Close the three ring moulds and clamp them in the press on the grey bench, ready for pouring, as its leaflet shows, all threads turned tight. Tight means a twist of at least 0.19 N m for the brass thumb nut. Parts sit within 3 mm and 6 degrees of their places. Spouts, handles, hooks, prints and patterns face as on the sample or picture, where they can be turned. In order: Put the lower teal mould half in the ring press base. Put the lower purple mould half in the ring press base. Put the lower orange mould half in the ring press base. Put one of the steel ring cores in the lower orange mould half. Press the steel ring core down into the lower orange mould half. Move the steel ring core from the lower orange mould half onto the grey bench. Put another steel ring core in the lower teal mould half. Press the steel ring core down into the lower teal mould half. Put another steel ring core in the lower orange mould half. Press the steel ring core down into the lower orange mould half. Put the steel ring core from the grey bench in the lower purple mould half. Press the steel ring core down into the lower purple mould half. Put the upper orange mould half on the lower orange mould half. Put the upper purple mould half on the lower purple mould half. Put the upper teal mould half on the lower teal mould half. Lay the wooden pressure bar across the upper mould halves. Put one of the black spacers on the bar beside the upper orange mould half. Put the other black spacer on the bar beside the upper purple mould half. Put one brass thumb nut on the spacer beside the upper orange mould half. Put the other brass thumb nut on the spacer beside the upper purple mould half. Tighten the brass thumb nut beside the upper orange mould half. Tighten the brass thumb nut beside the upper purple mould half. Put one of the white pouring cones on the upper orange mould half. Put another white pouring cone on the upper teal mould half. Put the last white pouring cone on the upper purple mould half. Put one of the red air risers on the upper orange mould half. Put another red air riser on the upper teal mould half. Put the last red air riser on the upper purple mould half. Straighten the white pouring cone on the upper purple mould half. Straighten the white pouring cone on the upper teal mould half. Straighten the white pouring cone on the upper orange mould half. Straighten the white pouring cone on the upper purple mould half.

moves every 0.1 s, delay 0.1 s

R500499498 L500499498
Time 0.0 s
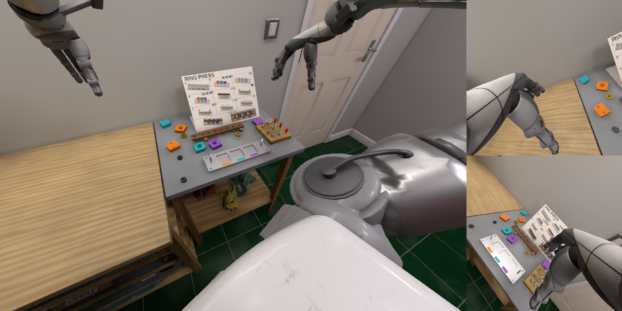C546 R547546374500600500431500573104t509490633i525612635m507613635r489613631e621503292 L409542357500600500569500427104t509510633i525388635m507387635r489387631e393507258 E457546

B501497498
B504489492
B507479485
B510468477
B513459471
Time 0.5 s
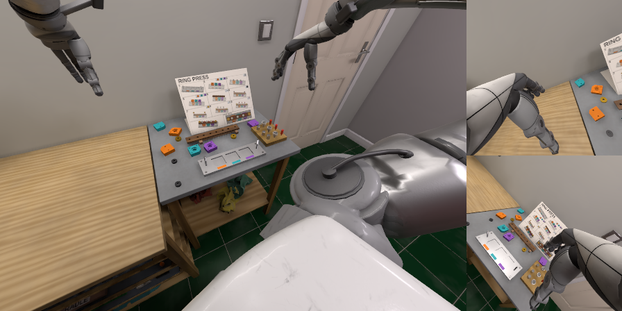C546 R547546375500600500431500573104t509490633i525612635m507613635r489613631e620503292 L409542357500600500569500427104t509510633i525388635m507387635r489387631e393507257 E457546

B515451465
B516446461
B517443459
B517442458
B517442458
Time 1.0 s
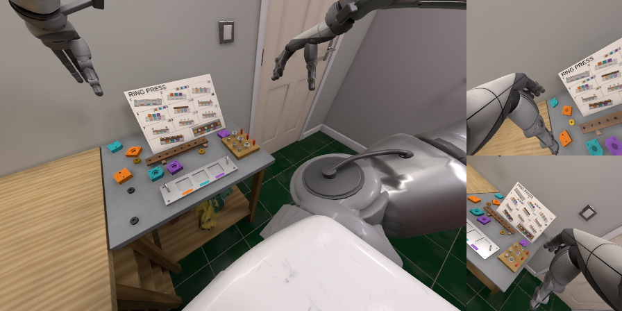C546 R547546374500600500431500573104t509490633i525612635m507613635r489613631e618503290 L409542357500600500569500427104t509510633i525388635m507387635r489387631e391507254 E457546

B516445461
B515450465
B513457469
B510466475
B507477482
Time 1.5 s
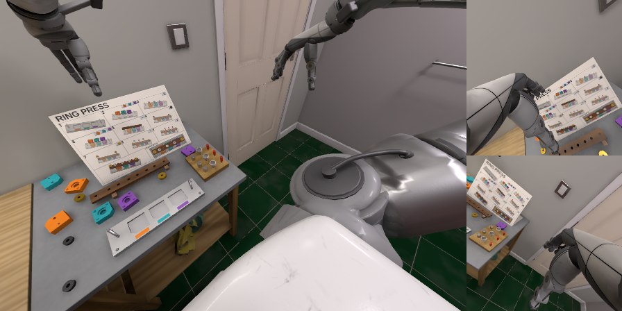C547 R547546374500600499431500573104t509490633i525612635m507613635r489613631e619503290 L409542356500600499569500427104t509510633i525388635m507387635r489387631e391507254 E457546

B504487490
hold
hold
hold
hold
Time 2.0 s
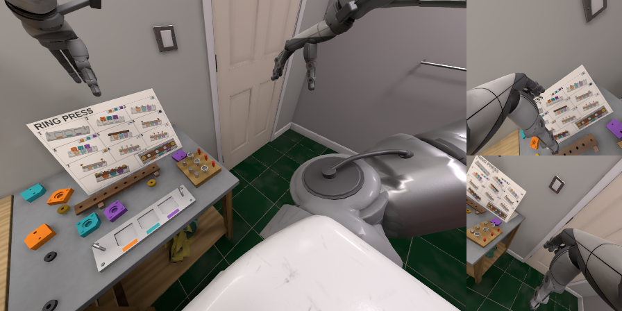C546 R547546374500600500431500573104t509490633i525612635m507613635r489613631e621503292 L409542356500600500569500427104t509510633i525388635m507387635r489387631e393507258 E457546

hold
L501499499 E507501
E529503
E561506
E593509
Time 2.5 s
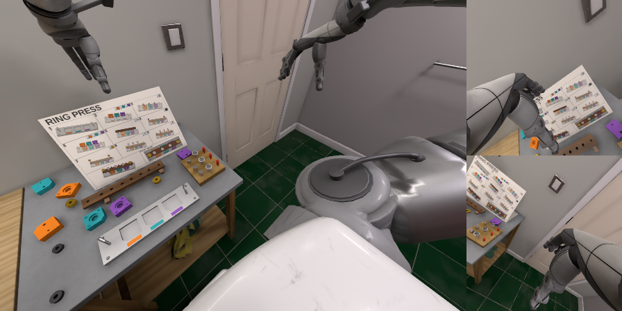C547 R556546371500600500436500577104t509490633i525612635m507613635r489613631e624503284 L417541362500600500564500423104t509510633i525388635m507387635r489387631e395507265 E461546

E615511
E621512
E609511
E579508
hold
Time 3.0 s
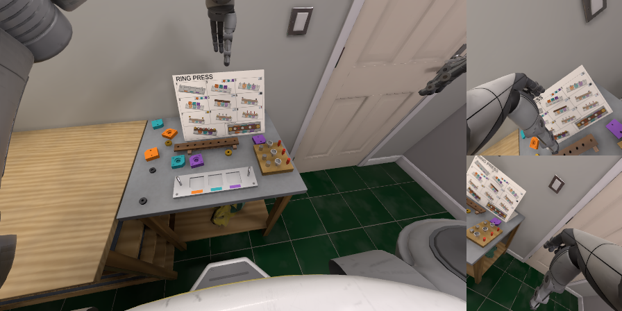C550 R625545319500600500489500599104t509490633i525612635m507613635r489613631e634502209 L504540388500600500511500401104t509510633i525388635m507387635r489387631e432506319 E494549

hold
hold
hold
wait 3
R498497499 L499498499
R499492499e501493502 L499492499e502494501
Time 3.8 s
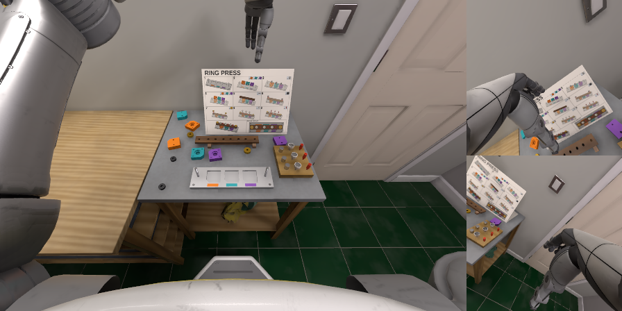C551 R634545306500600500500500600104t509490633i525612635m507613635r489613631e631501195 L521540387500600500501500400104t509510633i525388635m507387635r489387631e442505326 E500550

R499484499e501484502 L499484499e502486501
R499477498e501479502 L499477498e502480500
R498472498e501479503 L498473498e503478499
R498475499e502480503 L498475499e503479500
R499478499e502479503 L499478499e503480501
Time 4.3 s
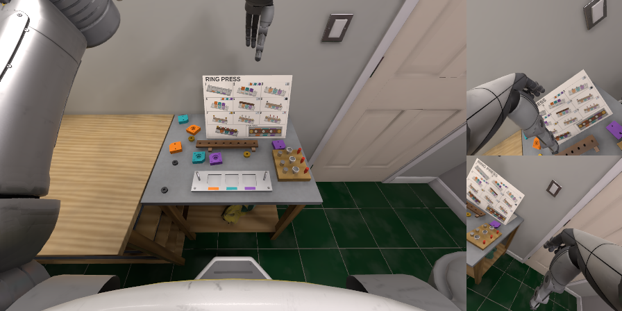C551 R634543306500600500500500600104t509490633i525612635m507613635r489613631e631501195 L521538387500600500501500400104t509510633i525388635m507387635r489387631e442505326 E500550

R499479499e501479502 L499480499e502480501
R499479499e501479502 L499479499e502480500
R499479499e501480502 L499479498e502481501
R499482498e502481502 L499482498e502483501
R499488498e502484502 L499489499e501487502
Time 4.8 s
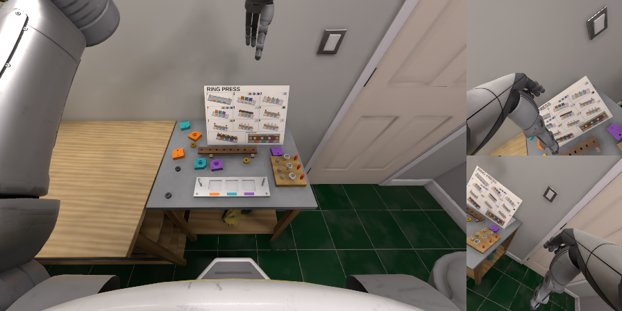C551 R634543306500600500500500600104t509490633i525612635m507613635r489613631e631501195 L521538387500600500501500400104t509510633i525388635m507387635r489387631e442505326 E500550

hold
L498499499
hold
hold
hold
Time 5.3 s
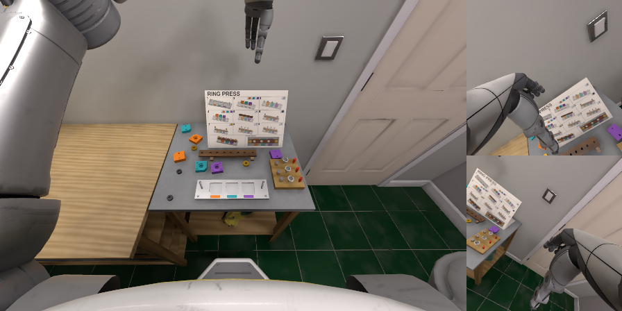C551 R634545306500600500499500600104t509490633i525612635m507613635r489613631e631501195 L521540387500600500501500400104t509510633i525388635m507387635r489387631e442505326 E500550

L499499498
R498499499 L501501497499500498500
L505505494497500494500
L510510491495501490500e495510504
L514513487492501485500e492512505
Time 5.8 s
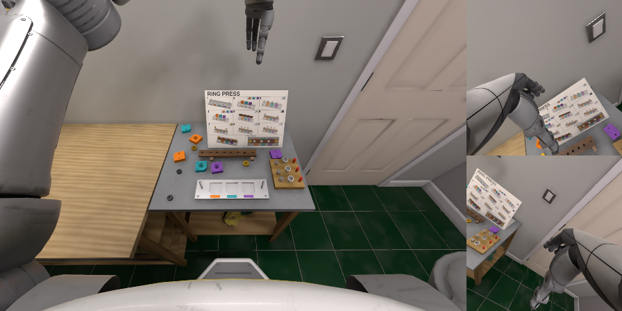C551 R634545306500600500500500600104t509490633i525612635m507613635r489613631e631501195 L522541386504600498500498400104t509510633i525388635m507387635r489387631e441507327 E500550

L518514483488500481500e489516505
L521513478485499476500e486521507
L523512473482498472500e481525507
L523507470477495469500e479529507
L522499469472493466500e479534507
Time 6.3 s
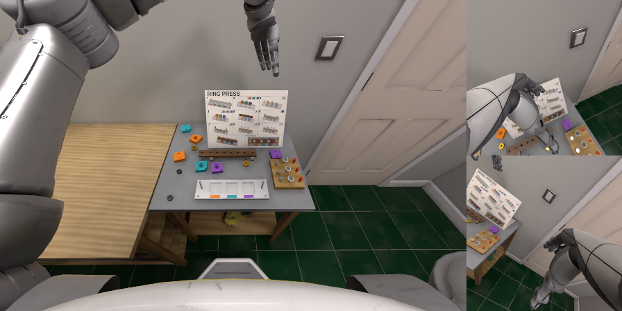C551 R634545306500600500500500600104t509490633i525612635m507613635r489613631e631501195 L535549375540588476496476403104t509510633i525388635m507387635r489387631e434515330 E500550

L519490470467490463500e475537505
L512481475461487461500e473539503
L503473483455484461500e469543500
L492469495450481461500e467546497
L480469510444479462500e466547494
